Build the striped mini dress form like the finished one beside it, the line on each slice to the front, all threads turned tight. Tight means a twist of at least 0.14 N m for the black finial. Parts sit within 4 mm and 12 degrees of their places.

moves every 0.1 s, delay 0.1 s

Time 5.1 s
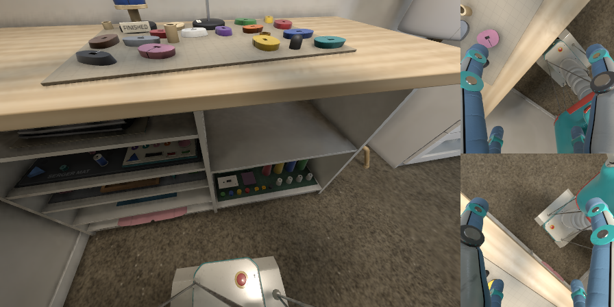C548 R547445292523594475404518479126t500427623i572500623m500572623r428500623e591394261 L487446313500600501599500512126t500573623i573500623m500427623r427500623e430408270 E494549

hold
hold
hold
hold
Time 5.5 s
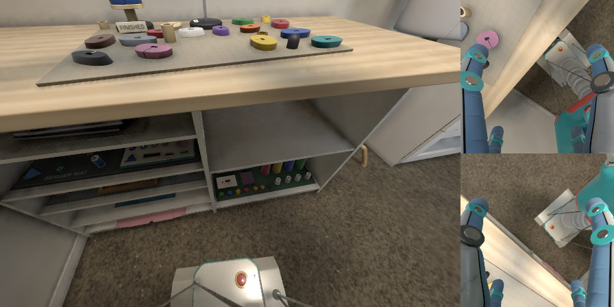C548 R546445292523594475404518479126t500427623i572500623m500572623r428500623e591394261 L487446313500600501599500512126t500573623i573500623m500427623r427500623e430408270 E494549

hold
L501498498
L500499499 B500500500
B500500496
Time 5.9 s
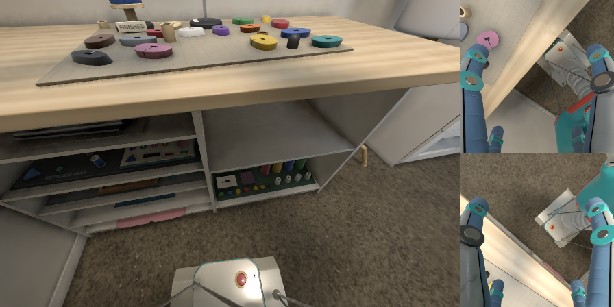C548 R546445292523594475404518479126t500427623i572500623m500572623r428500623e591394261 L487446313500600501599500512126t500573623i573500623m500427623r427500623e430408270 E494549

B500500487
B500500475
L501498498 B500499463
B500498453
